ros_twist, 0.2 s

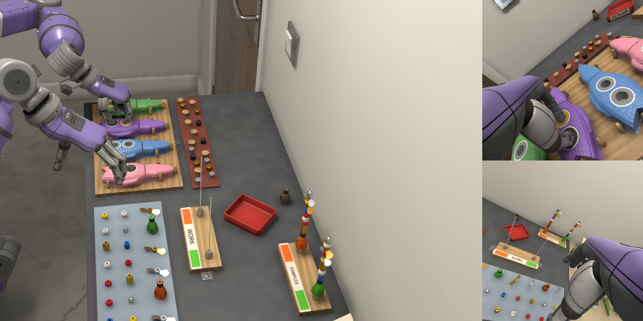R 521 -255 302, 0 0 -100, 100 0 0, 96, tips 15 -12 123, 21 106 124, 4 106 125, -13 107 122. L 456 224 48, 7 3 -100, -98 -17 -7, 8, tips 16 -31 124, 15 -63 125, 7 -45 63, -10 -43 56. Base. Camera 814 -1121 1088, -1 76 -65, 100 7 6

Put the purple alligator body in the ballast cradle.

right_twist: {linear: {x: 0.000, y: 0.000, z: 0.000}, angular: {x: 0.00, y: 0.00, z: 0.00}}
right_gripper: {position: 0.096}
right_thumb: {thumb_x: 0.000, thumb_y: 0.000, thumb_z: 0.000}
right_index: {index_x: 0.000, index_y: 0.000, index_z: 0.000}
right_middle: {middle_x: 0.000, middle_y: 0.000, middle_z: 0.000}
right_ring: {ring_x: 0.000, ring_y: 0.000, ring_z: 0.000}
left_twist: {linear: {x: 0.057, y: -0.025, z: 0.096}, angular: {x: 0.00, y: 0.06, z: 0.02}}
left_gripper: {position: 0.009}
left_thumb: {thumb_x: 0.000, thumb_y: 0.000, thumb_z: 0.000}
left_index: {index_x: 0.000, index_y: 0.000, index_z: 0.000}
left_middle: {middle_x: 0.000, middle_y: 0.000, middle_z: 0.000}
left_ring: {ring_x: 0.000, ring_y: 0.000, ring_z: 0.000}
cmd_vel: {linear: {x: 0.000, y: 0.000}, angular: {z: 0.00}}
